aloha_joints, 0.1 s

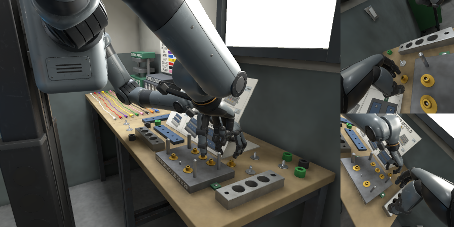R joints 37 114 -71 133 -86 14 170, 368 -246 151, -1 1 -100, 81 59 0, 60, tips 17 8 123, 27 85 124, 6 85 124, -13 40 66. L joints 23 13 -57 98 9 -61 28, 491 -106 42, 4 -3 -100, -76 64 -5, 32, tips 17 -23 124, 26 -71 124, 6 -71 125, -13 -41 66. Torso joints 710. Base. Camera 135 -749 409, 23 92 -30, 97 -25 -3
[0.404, 0.235, -0.998, 1.705, 0.150, -1.070, 0.494, 0.33, 0.017, -0.023, 0.124, 0.026, -0.071, 0.124, 0.006, -0.071, 0.125, -0.013, -0.041, 0.066, 0.646, 1.995, -1.244, 2.323, -1.503, 0.248, 2.973, 0.62, 0.017, 0.008, 0.123, 0.027, 0.085, 0.124, 0.006, 0.085, 0.124, -0.013, 0.040, 0.066, 0.710, 0.000, 0.000, 0.000]

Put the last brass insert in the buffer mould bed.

[0.407, 0.229, -1.000, 1.697, 0.148, -1.067, 0.496, 0.32, 0.017, -0.024, 0.124, 0.026, -0.070, 0.124, 0.006, -0.070, 0.125, -0.013, -0.041, 0.066, 0.646, 1.994, -1.244, 2.323, -1.503, 0.249, 2.972, 0.62, 0.017, 0.008, 0.123, 0.027, 0.085, 0.124, 0.006, 0.085, 0.124, -0.013, 0.041, 0.066, 0.710, 0.000, 0.000, 0.000]
